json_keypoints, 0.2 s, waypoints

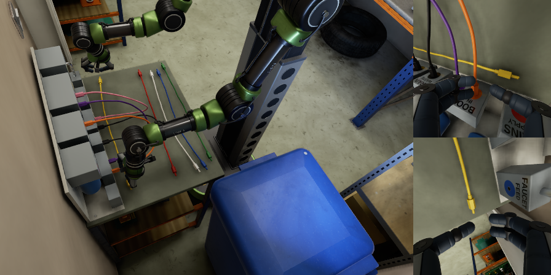R 555 -337 72, 20 -26 -94, 94 -23 26, 22, tips 0 -20 130, 12 19 131, -12 19 131. L 588 184 63, 20 -39 -90, 3 92 -40, 22, tips 0 20 130, 12 -18 131, -12 -20 131. Base. Camera 640 678 1084, -33 -42 -84, -89 43 14
{"right": {"points": [530.4, -306.0, 185.6, 535.2, -332.5, 66.8, 574.2, -342.2, 77.8], "thumb": [0.0, -19.9, 129.7], "index": [11.5, 18.9, 130.6], "middle": [-11.5, 18.7, 130.5]}, "left": {"points": [563.1, 231.1, 170.1, 588.3, 203.3, 54.2, 586.9, 164.5, 70.9], "thumb": [0.0, 20.2, 129.7], "index": [11.5, -18.5, 130.9], "middle": [-11.5, -19.8, 131.0]}, "base": [0.0, 0.0, 0.000]}

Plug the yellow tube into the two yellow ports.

{"right": {"points": [530.2, -306.2, 185.6, 534.9, -332.6, 66.8, 574.0, -342.4, 77.9], "thumb": [0.0, -20.1, 129.7], "index": [11.5, 19.0, 130.5], "middle": [-11.5, 18.8, 130.4]}, "left": {"points": [566.6, 231.6, 169.0, 590.8, 201.5, 53.4, 586.5, 162.9, 70.3], "thumb": [0.0, 20.1, 129.3], "index": [11.5, -18.6, 130.9], "middle": [-11.5, -19.5, 130.9]}, "base": [0.0, -0.1, -0.001]}
